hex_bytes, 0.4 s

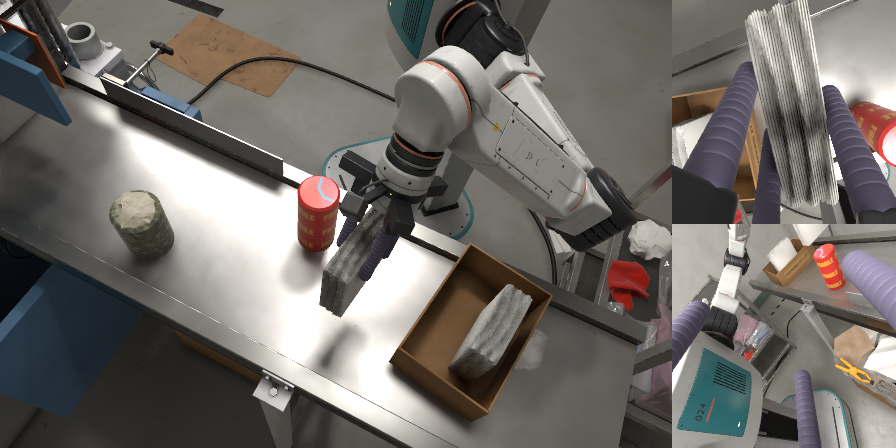R -114 495 924, 44 24 -87, -83 -25 -49, 116. L 81 620 300, -25 90 -36, -83 0 56, 55. Camera 1803, 6 87 49, 100 -7 0

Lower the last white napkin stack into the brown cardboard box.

80080180180080080000065D3B56E37DB80884995C
